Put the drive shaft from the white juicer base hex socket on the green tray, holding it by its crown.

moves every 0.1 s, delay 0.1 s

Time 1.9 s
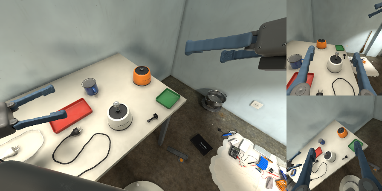C549 R546545326456554571589535529124e644556267 L432585319576516562563503422124e410635227

hold
R493504501500499500500
R482509502501497499500
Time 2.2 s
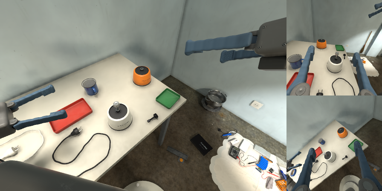C549 R546545326456554571589535529124e644556267 L432585319576516562563503422124e410635227

R468519504502494498500
R456529505503490496500
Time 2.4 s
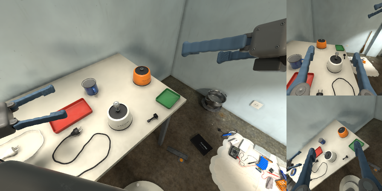C549 R543547326455554571589535530124e643556268 L432585319576516562563503422124e410635227

R449538505504487495500
R447545504505484494460
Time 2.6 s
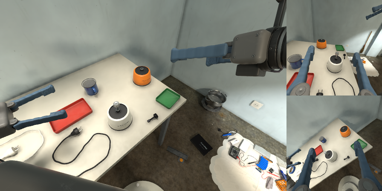C549 R536552327452554569588532536124e640557273 L432585319576516562563503422124e410635227

R447549503506482494460
R449552503506480493460
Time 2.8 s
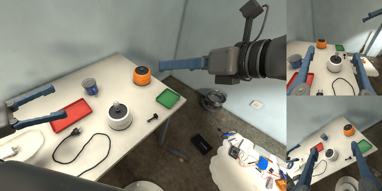C549 R527559328448554566585528544095e636561278 L432585319576516562563503422124e410635227

R451554502506479493481
R453556503507479493500
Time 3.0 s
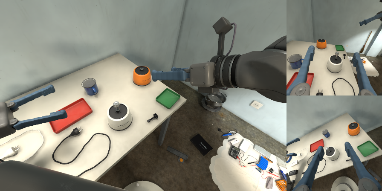C549 R519567329443554562581523554065e632567281 L432585319576516562563503422124e410635227

R455557503507478493500
R455558503507478493500
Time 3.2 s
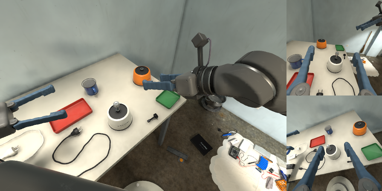C549 R511576329438554557575518564065e628573284 L432585319576516562563503422124e410635227

R456559504506479493500
R456559505506481493500
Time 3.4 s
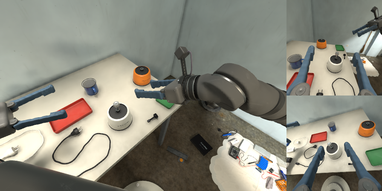C549 R504585330434555551567512573065e625579285 L432585319576516562563503422124e410635227

R458557506506483494500
R459553508505485495500
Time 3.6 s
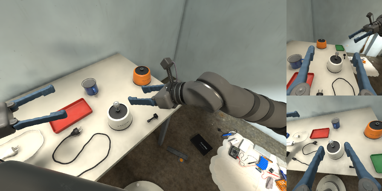C549 R497595331431556546559507581065e621584286 L432585319576516562563503422124e410635227

R464546509504488496500
R468537510503491497500
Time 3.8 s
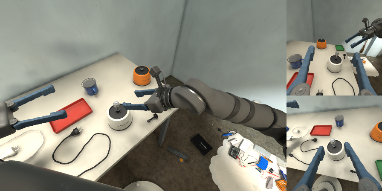C549 R490603332429557541552503585065e616588288 L432585319576516562563503422124e410635227

R478525508502494498500
R487514505
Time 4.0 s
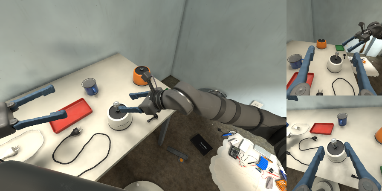C549 R485609333428558538548501588065e612591289 L432585318576516562563503422124e410635227

hold
hold
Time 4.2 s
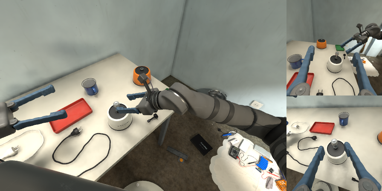C549 R483611334427558537546500589065e610592290 L432585318576516562563503422124e410635227

hold
R499500501
R493505504e494499504
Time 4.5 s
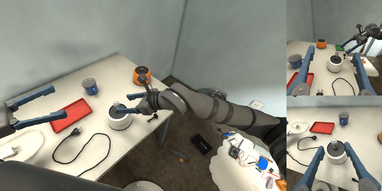C549 R483612334427558537546500589065e609593291 L432585319576516562563503422124e410635227

R486510508
R479516511
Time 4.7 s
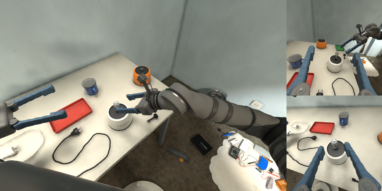C549 R482612334427558537546500589065e609593291 L432585319576516562563503422124e410635227

R476519513500500499500
R477519512
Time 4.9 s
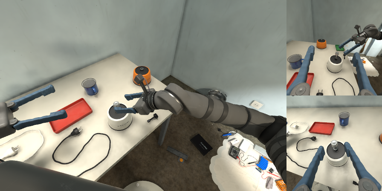C549 R479614336427558537546500589065e606593292 L432585319576516562563503422124e410635227

R479517511
R483514509
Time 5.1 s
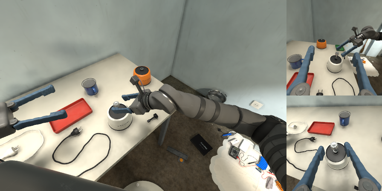C549 R475618338428558537546500589065e602595294 L432585319576516562563503422124e410635227

R486511507
R492507505
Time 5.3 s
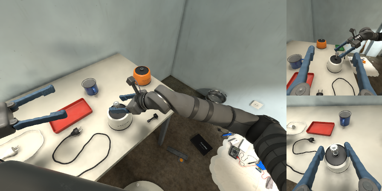C549 R472620340428558537546500589065e599596294 L432585319576516562563503422124e410635227

hold
R499501501
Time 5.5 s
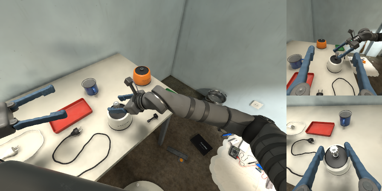C549 R470621341428558537546500589065e597597295 L432585319576516562563503422124e410635227

R500500500500500500460
R500500500500500500460
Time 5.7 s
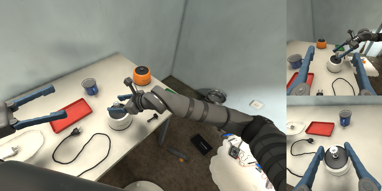C549 R470622341428558537546500589065e597597295 L432585319576516562563503422124e410635227

R500500500500500500460
hold
hold
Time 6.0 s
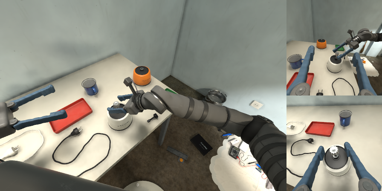C549 R470622341428558537546500589063e597597295 L432585319576516562563503422124e410635227

R500500500500500500460
R500500500500500500472
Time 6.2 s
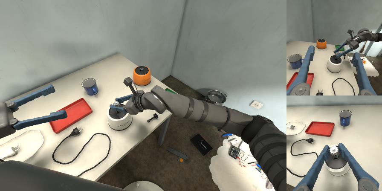C549 R470622341428558537546500589026e597597295 L432585319576516562563503422124e410635227

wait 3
R500492499
R501484500
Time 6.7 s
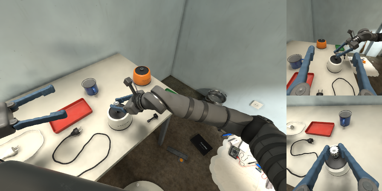C549 R470622341428558537546500589026e597597295 L432585319576516562563503422124e410635227

R507473504
R516470508
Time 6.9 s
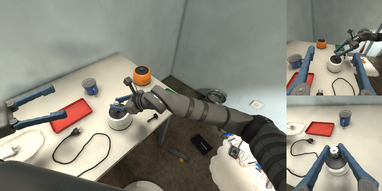C549 R470620341428558538546500589025e597596295 L432585318576516562563503422124e410635227

R531474518499499497500
R544480524498498494500
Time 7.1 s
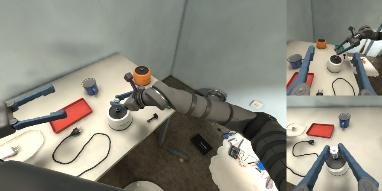C549 R472615342428558537546500589025e598593296 L432585319576516562563503422124e410635227

R554489530496497488500
R558494532493496483500
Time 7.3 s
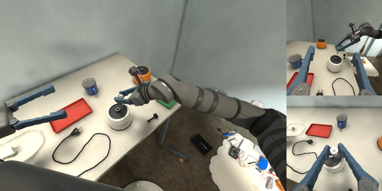C549 R478612345429561537545499589025e602588297 L432585319576516562563503422124e410635227

R557499531492496478500
R554502529491496476500
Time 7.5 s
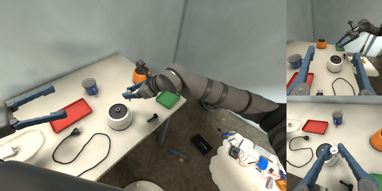C549 R487611350434567533543498590025e607581298 L432585319576516562563503422124e410635227

R550505525491496476500
R548507524491496476500
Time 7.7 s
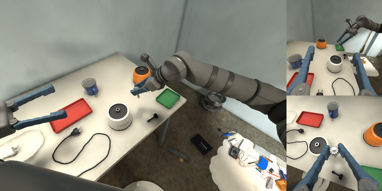C549 R496611355442576528541497591025e608572300 L432585318576516562563503422124e410635227

R546510523492495476500
R545512522492495475500
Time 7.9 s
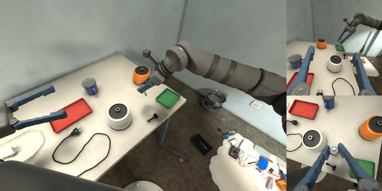C549 R504612359452585523538497592025e607565302 L432585319576516562563503422124e410635227

R543514522492495475500
R542516521492496475500
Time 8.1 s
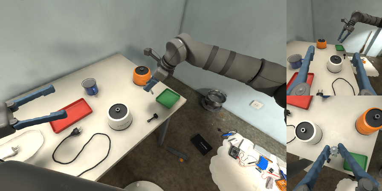C549 R511614363463591518535496594025e604558304 L432585319576516562563503422124e410635227

R542519521492496476500
R542522521492496476500
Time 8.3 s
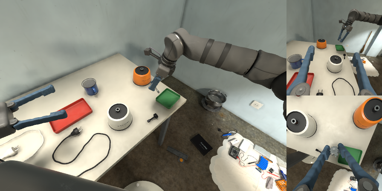C549 R518617366475596512532496595025e600553306 L432585319576516562563503422124e410635227

R541528520492495476500
R539533519492495476500
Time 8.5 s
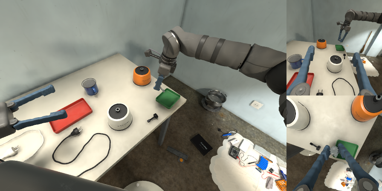C549 R525620370488599507529497596025e594550308 L432585319576516562563503422124e410635227

R535541517492495476500
R529546514493496478500
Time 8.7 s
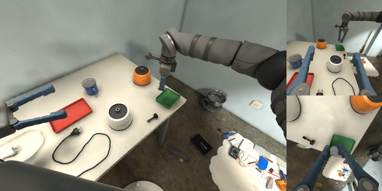C549 R531625373500600502526498597025e587548310 L432585319576516562563503422124e410635227

R520547510495497481500
R512541506497497486500
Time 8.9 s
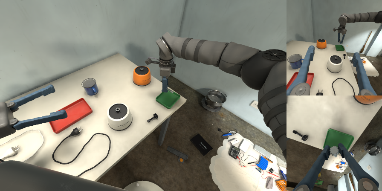C549 R537632375513599497524500597025e578550312 L432585319576516562563503422124e410635227

R506528503498498491500
R502515501
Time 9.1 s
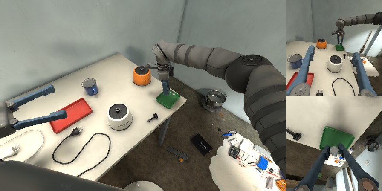C549 R539639376522597495522500598025e571554313 L432585319576516562563503422124e410635227

hold
hold
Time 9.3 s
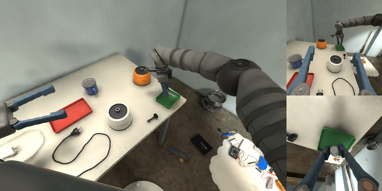C549 R540643377525597494521500598025e567557313 L432585319576516562563503422124e410635227

hold
hold
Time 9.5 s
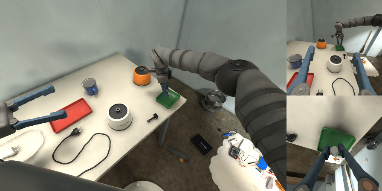C549 R540643377526596494521500598025e567557313 L432585319576516562563503422124e410635227

hold
R502509501
R504517502
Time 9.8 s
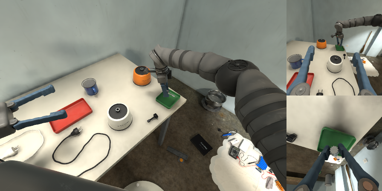C549 R540643377526596494521500598025e567557313 L432585319576516562563503422124e410635227

R504523502
R503524502
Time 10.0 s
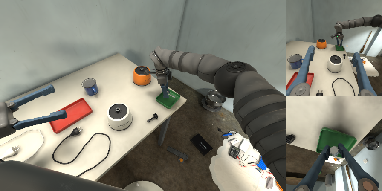C549 R541646377526596494521501598025e567558313 L432585319576516562563503422124e410635227

R501520501
R500517500
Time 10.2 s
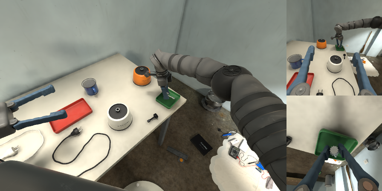C549 R541650377526596494521501598025e565561313 L432585318576516562563503422124e410635227

R500510500
hold
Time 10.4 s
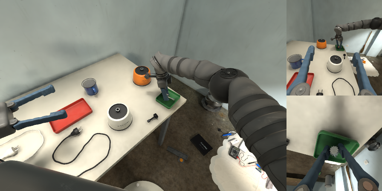C549 R541653377526596494521500598025e565563313 L432585318576516562563503422124e410635227

R500502500501500500500
hold
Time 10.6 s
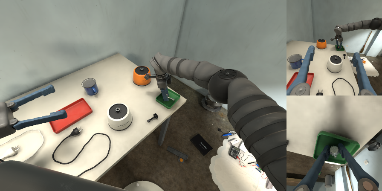C549 R541653377526596494521500598025e564564313 L432585319576516562563503422124e410635227

hold
hold
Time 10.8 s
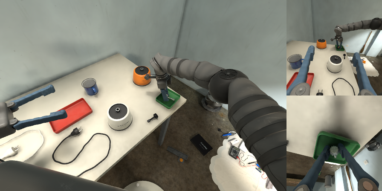C549 R541653377526596495521500598025e565564313 L432585319576516562563503422124e410635227

R500500500500500500517
hold
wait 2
